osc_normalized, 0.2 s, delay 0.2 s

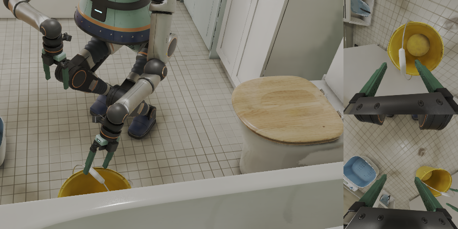R 411 16 556, 0 0 -100, 0 100 0, 80. L 566 329 422, 37 -10 -92, -90 20 -38, 80. Camera 1255 916 1527, -67 -32 -67, -52 85 11

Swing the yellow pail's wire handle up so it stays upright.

[0.000, 0.000, 0.000, 0.000, 0.000, 0.000, -1.00, -0.094, 0.024, 0.152, 0.000, 0.000, 0.000, -1.00]
